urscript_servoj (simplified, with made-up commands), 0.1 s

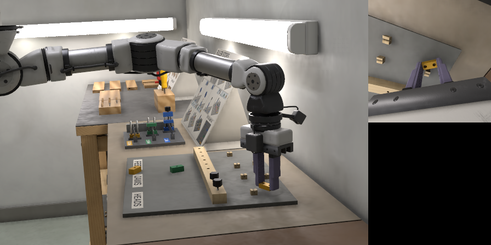R joints -9 95 101 68 82 81 -88, 820 -262 33, 1 -1 -100, 49 -87 1, 31. Torso joints 621. Base. Camera 511 -1314 404, 12 97 -21, 99 -14 -5
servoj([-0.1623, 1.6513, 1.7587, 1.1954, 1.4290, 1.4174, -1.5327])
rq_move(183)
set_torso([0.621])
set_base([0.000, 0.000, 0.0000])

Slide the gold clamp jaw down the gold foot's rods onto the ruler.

servoj([-0.2779, 1.6816, 1.7528, 1.3456, 1.4207, 1.4114, -1.6282])
rq_move(255)
set_base([0.000, 0.000, 0.0001])
